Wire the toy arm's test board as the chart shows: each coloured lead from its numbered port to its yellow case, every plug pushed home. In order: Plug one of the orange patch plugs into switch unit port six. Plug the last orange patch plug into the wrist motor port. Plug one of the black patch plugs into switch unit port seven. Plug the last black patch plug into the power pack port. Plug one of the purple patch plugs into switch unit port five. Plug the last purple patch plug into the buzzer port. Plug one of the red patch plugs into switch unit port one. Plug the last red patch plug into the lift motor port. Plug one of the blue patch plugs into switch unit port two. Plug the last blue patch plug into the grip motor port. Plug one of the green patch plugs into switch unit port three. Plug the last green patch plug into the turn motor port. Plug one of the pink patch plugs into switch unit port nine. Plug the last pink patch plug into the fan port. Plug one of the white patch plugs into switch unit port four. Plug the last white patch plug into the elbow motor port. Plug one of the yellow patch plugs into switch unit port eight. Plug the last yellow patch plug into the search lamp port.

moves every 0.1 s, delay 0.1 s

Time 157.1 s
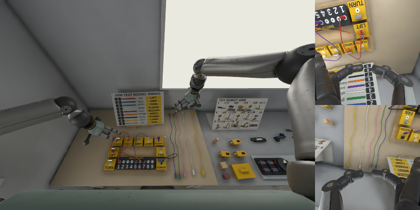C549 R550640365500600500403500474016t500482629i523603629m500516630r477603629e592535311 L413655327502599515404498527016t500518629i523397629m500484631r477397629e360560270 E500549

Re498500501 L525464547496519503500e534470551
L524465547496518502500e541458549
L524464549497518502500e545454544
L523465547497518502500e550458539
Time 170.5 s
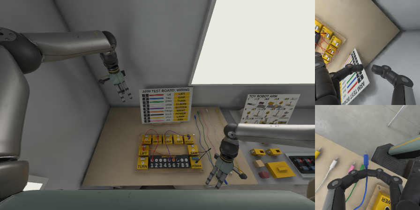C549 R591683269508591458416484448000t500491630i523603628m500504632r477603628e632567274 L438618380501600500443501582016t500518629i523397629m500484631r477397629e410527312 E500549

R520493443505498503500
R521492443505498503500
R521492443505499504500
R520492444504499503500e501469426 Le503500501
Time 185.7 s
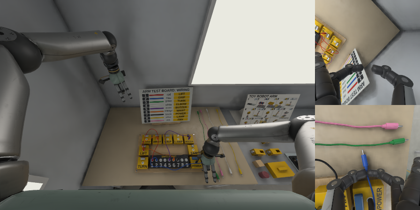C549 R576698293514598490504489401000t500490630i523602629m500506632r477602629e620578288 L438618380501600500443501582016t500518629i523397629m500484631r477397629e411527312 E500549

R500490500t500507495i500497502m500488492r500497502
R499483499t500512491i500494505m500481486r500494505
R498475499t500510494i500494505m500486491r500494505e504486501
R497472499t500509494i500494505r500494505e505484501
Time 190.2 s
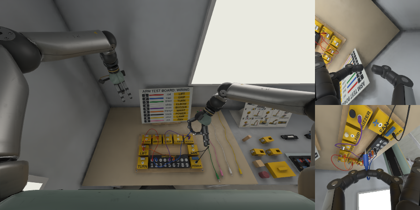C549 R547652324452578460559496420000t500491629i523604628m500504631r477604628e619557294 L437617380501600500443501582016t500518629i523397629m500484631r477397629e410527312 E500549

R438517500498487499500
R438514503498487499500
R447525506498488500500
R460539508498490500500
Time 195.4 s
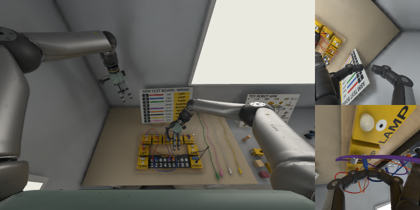C549 R515683331448578464544488411000t500492628i523604628m500504630r477604628e593583308 L438618380501600500443501582016t500518629i523397629m500484631r477397629e411527312 E500549

hold
R502506495
hold
hold
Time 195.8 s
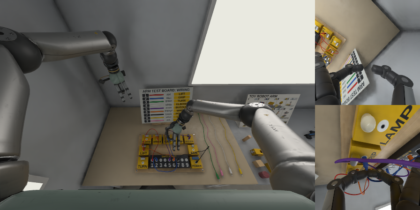C549 R515685330448578464544489411000t500491628i523604628m500504630r477604628e592584307 L438618380501600500443501582016t500518629i523397629m500484631r477397629e411527312 E500549

R502506496
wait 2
R501502497t500497501i500499501m500507501r500499501
R500499498t500492501m500512501
R500499499t500488502m500516501
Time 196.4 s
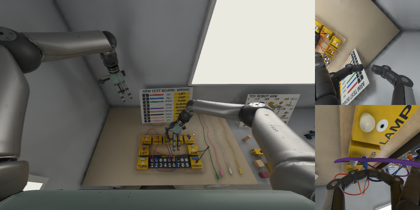C549 R515684330449578464544488411000t500491628i523603628m500506630r477603628e592584307 L438618380501600500443501582016t500518629i523397629m500484631r477397629e411527312 E500549

R500498499t500488502m500514501
R500497498t500494500m500504500
R500494501501500499500t500500499m500498500
R502484512506500492500
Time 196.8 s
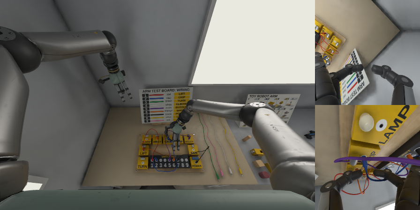C549 R515684330449578464544488411021t500480629i523603629m500520631r477603629e592584307 L438618380501600500443501582016t500518629i523397629m500484631r477397629e411527311 E500549

R504474526511500483500t500502500e490468514
R503466537516501476500
R501461540516501474500
R501454529510504480500
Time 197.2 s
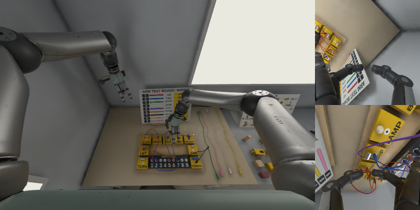C549 R517673343471594480540493409017t500482629i523603629m500517631r477603629e589573312 L438618380501600500443501582016t500518629i523397629m500484631r477397629e410527312 E500549

R506451512502508487500
R522466487497512491500
R537482467494515492500e526484492
R545495457493517492500e532486488
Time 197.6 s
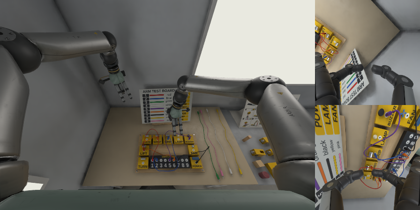C549 R524657344487598485526488404016t500482629i523603629m500516631r477603629e587560315 L438618380501600500443501582016t500518629i523397629m500484631r477397629e411527311 E500549

R545500457493517492500e530486487
R543503457493516491500e527490486
R542503457494516491500e529496484
R543503456494517491500
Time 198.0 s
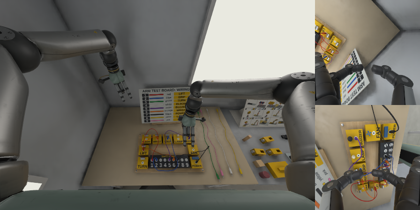C549 R542655326495597478499478402016t500482629i523603629m500516631r477603629e600552309 L438616380501600500443501582016t500518629i523397629m500484631r477397629e411526312 E500549

R543502457495517491500e526496481 Le504500503
R543504456495516490500e524492482
R542502458495516490500
R542502457495516490500
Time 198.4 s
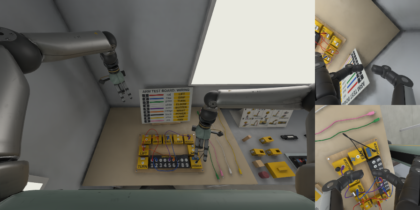C549 R561659308502596472472473408016t500482629i523603629m500516631r477603629e614552299 L438618380501600500443501582016t500518629i523397629m500484631r477397629e410528312 E500549

R543503457496516489500
R543504457496516489500
R542508458496516488500
R536521463497516488500
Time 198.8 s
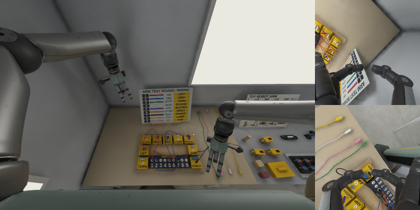C549 R580661290509593465446475420016t500482629i523603629m500516631r477603629e626554286 L438618380501600500443501582016t500518629i523397629m500484631r477397629e410528312 E500549

R529535470497515488500
R518547482498514489500
R507554492499512490500
R501550497499508492500
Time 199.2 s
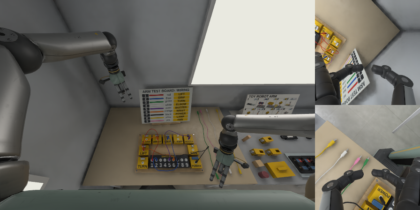C549 R591678279515590459426483435016t500482629i523603629m500516631r477603629e628562283 L437618380501600500443501582016t500518629i523397629m500484631r477397629e410528312 E500549

R499540499500505495500
R499522499
hold
hold
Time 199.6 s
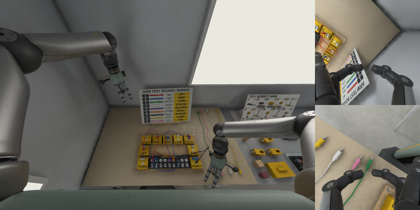C549 R591692278518588457421487440016t500482629i523603629m500516631r477603629e621573288 L438618380501600500443501582016t500518629i523397629m500484631r477397629e411528312 E500549

hold
R499499500
hold
hold
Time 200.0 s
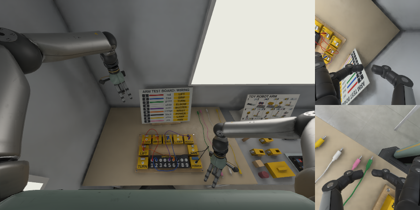C549 R591692279518588457421487440016t500482629i523603629m500516631r477603629e621573289 L438618380501600500443501582016t500518629i523397629m500484631r477397629e411528312 E500549

hold
R499499499
hold
R499499500
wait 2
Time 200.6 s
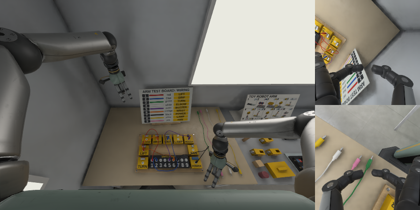C549 R591692279518588457421487440016t500482629i523603629m500516631r477603629e621573289 L438618380501600500443501582016t500518629i523397629m500484631r477397629e410528312 E500549

hold
R500509500
R500519502501500499500e493517502
R500520502e494521499
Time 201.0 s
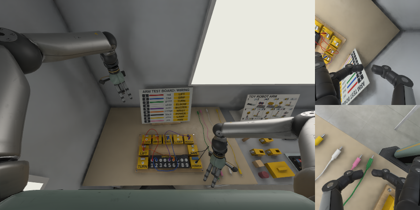C549 R591695279518588457421487440016t500482629i523603629m500516631r477603629e620574289 L438618380501600500443501582016t500518629i523397629m500484631r477397629e411528312 E500549

R500517501
R500513500
R499509499
R499505499
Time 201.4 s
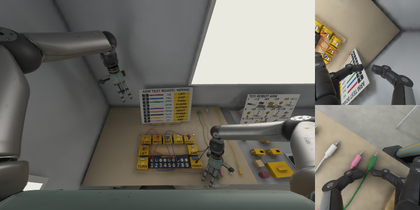C549 R591701280519588457421488440016t500483628i523603629m500516631r477603629e618580289 L438618380501600500443501582016t500518629i523397629m500484631r477397629e410527312 E500549

hold
Rt500499502
hold
Rt500498503
Rt500498504
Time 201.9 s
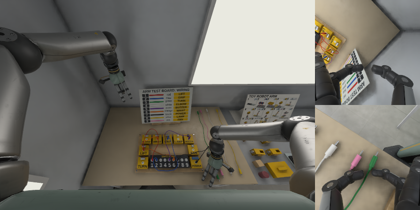C549 R592702281519589458421489440015t500484627i523603629m500516631r477603629e618580289 L438618380501600500443501582016t500518629i523397629m500484631r477397629e411528312 E500549

Rt500498503m500498500
R497500498t500502502m500495500
R497498498t500503502m500495500
R498499498m500495500
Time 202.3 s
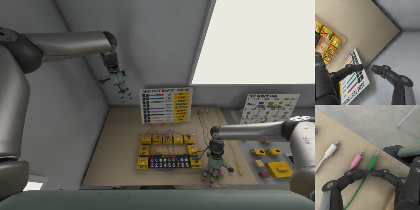C549 R591701280519589458421489440013t500484628i523603629m500515631r477603629e618580289 L438618380501600500443501582016t500518629i523397629m500484631r477397629e411528312 E500549

R499500498t500504501m500495500
R499501498m500495500
Rt500503501m500495500
Rt500503501m500495500
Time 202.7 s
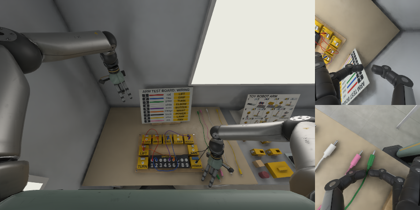C549 R591701280519589458421488440003t500488628i523603629m500509631r477603629e618580289 L438618380501600500443501582016t500518629i523397629m500484631r477397629e411527312 E500549

R499499498t500503500m500494499
R499496498t500504500m500494499
R500491499t500504500m500494499
R500482502t500503498m500493496
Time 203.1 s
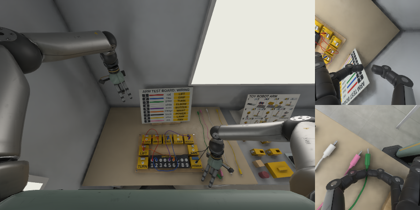C549 R591701280519589458421488440000t500490629i523603629m500506632r477603629e618580289 L438618380501600500443501582016t500518629i523397629m500484631r477397629e411527312 E500549

R499475505t500510493i500497503m500483487r500497503
R498472509t500515488i500494505m500475479r500494505
R498473511t500517487i500492506m500473477r500492506
R498478510t500516488i500494505m500474478r500494505
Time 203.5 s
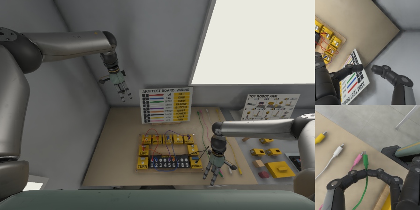C549 R590692282519589458421488440000t500490629i523600631m500505632r477600631e621575288 L438618380501600500443501582016t500518629i523397629m500484631r477397629e411527312 E500549

R498485506i500494505r500494505
R499493503i500493505r500493505
Ri500494504r500494504
R500499499
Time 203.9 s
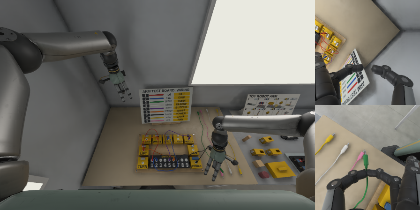C549 R590685286519589458421488440000t500490629i523592638m500504632r477592638e622571288 L438618380501600500443501582016t500518629i523397629m500484631r477397629e411527312 E500549

Ri500496502r500496502
Ri500495503r500495503
Ri500495503r500495503
Ri500511492r500511492
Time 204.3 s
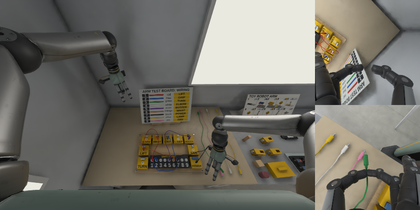C549 R590685286519589458421488440000t500490629i523586642m500504632r477586642e622571288 L438618380501600500443501582016t500518629i523397629m500484631r477397629e411527312 E500549

Ri500513491r500513491
Ri500513491r500513491
Ri500511491r500511491
hold
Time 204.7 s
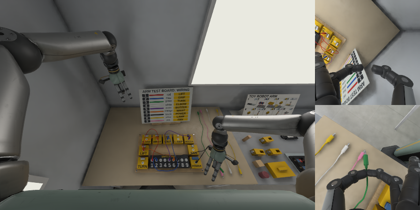C549 R590685286519589458421488440000t500490629i523598633m500504632r477598633e622571288 L438618380501600500443501582016t500518629i523397629m500484631r477397629e411527312 E500549

hold
Ri500504496r500504496
hold
hold
Ri500504496r500504496
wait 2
R511482501506501502500
R524465502513502505500e537469455
R531456502517504507500e544463433
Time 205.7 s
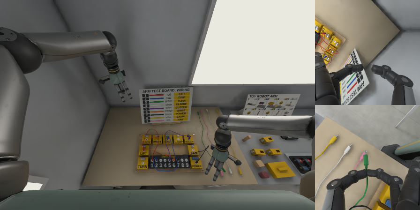C549 R594680286517591463421490440000t500490629i523603629m500504632r477603629e625569284 L438618380501600499443501582016t500518629i523397629m500484631r477397629e411527311 E500549

R532455501518504508500
R531453505519504508500
R528451509519505508500
R524448515520505509500
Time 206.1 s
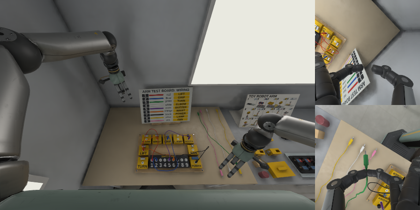C549 R606661289504599489418497443000t500490629i523603629m500504632r477603629e641557250 L437618380501600500443501582016t500518629i523397629m500484631r477397629e410527312 E500549

R517445522521505511500
R511443528521505511500e494500445
R506444531521505511500e494496464
R503445534521504512500
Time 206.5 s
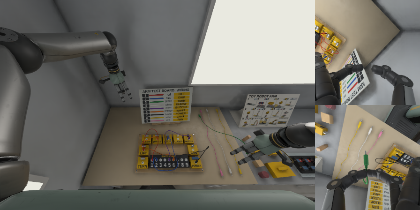C549 R613637300488597520414500449000t500490629i523603629m500504632r477603629e641558218 L437618380501600500443501582016t500518629i523397629m500484631r477397629e411528313 E500549

R500446535521504513500
R500448534520504512500
R500455529516504510500e498509495
R492472524511502507500
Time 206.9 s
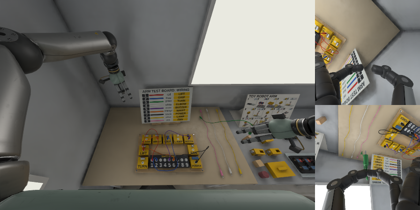C549 R614615315474584548411498455000t500490630i523603629m500504632r477603629e639558207 L437618380501600500443501582016t500518629i523397629m500484631r477397629e411528313 E500549

R477501519
R462523516501499501500
R453534513499498500500
R448536509499497500500
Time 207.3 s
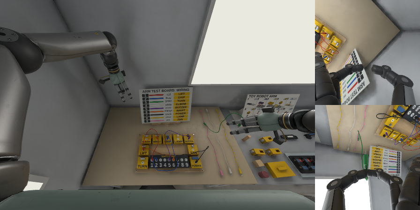C549 R603617324470580553411497455000t500490630i523603629m500504632r477603629e640559212 L437618380501600500443501582016t500518629i523397629m500484631r477397629e411528313 E500549

R445537503499497500500
R445536497499497500500
R444536494499497500500
R444535492499498499500
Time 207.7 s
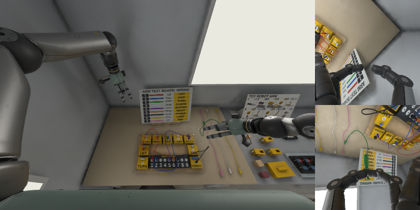C549 R580633325468581550413496451000t500490630i523603629m500504632r477603629e643557226 L437618380501600500443501582016t500518629i523397629m500484631r477397629e411528312 E500549

R443534491498497499500
R443531489498497500500
R442526486499497500500e486508564
R441520482499497500500
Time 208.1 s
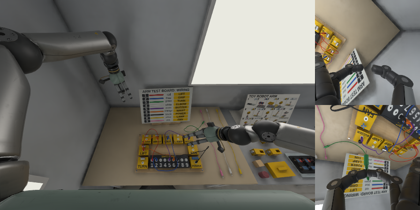C549 R555647322467582546415495448000t500490630i523603629m500504632r477603629e642558250 L438618380501600500443501582016t500518629i523397629m500484631r477397629e411527312 E500549

R440515478499497500500
R440513475498497500500
R439511474498497500500e456518569
R441510475499497500500e445518566
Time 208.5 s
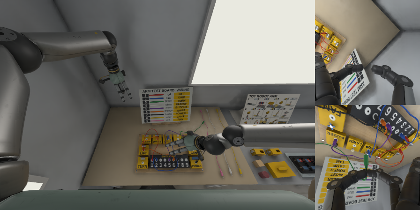C549 R530654313465583543417494444000t500491629i523603629m500504632r477603629e631564278 L438618380501600500443501582016t500518629i523397629m500484631r477397629e411527312 E500549

R441512475499497500500
R446520478499497500500
R454533480499498500500e446536527
R468542485499498500500e463534510
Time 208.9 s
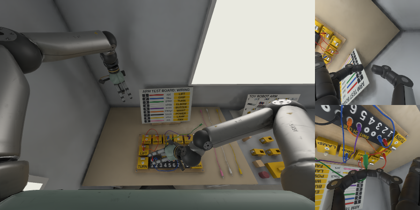C549 R506662303463584540420493441000t500491629i523603629m500504632r477603629e606575302 L438618380501600500443501582016t500518629i523397629m500484631r477397629e411527312 E500549

R486544493e484525499
R499535498e498518493
R503518500e504509494
Re504502497
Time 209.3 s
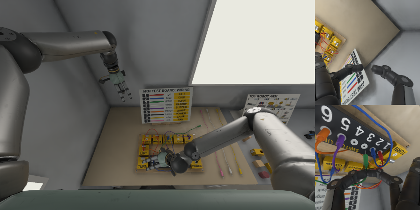C549 R500679300463584539420493440000t500491629i523603628m500504632r477603629e595587304 L438618380501600500443501582016t500518629i523397629m500484631r477397629e411527312 E500549

hold
hold
hold
hold
